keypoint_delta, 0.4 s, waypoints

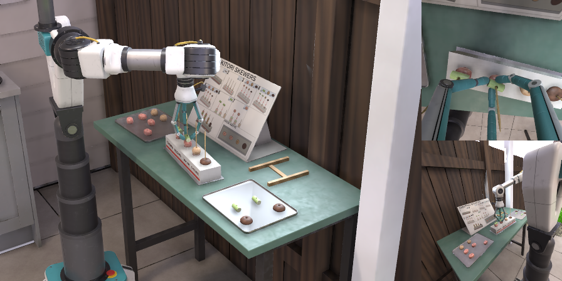R -101 1064 2163, 0 100 0, 17 0 -98, 15, tips 0 -12 199, 13 7 199, -13 7 199. Base. Camera 1156, -1 45 89, 100 1 0

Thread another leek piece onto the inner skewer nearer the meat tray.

R500501500504501486499501514t500502500i489497496m508499498 B500500500
